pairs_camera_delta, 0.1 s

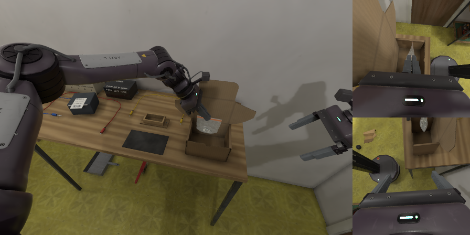R 379 70 487, -57 49 66, 23 -68 70, 110. L 118 -4 611, 62 65 43, -23 68 -70, 2. Base. Head 13 44. Camera 616, 0 -72 -70

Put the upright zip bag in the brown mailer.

R: position x=+0 y=+0 z=+0 | L: position x=+29 y=+22 z=+13 rotation rx=+0.1 ry=+0.1 rz=-0.2 grip=+1 | base forward=+0 left=+0 turn_left=+0.0
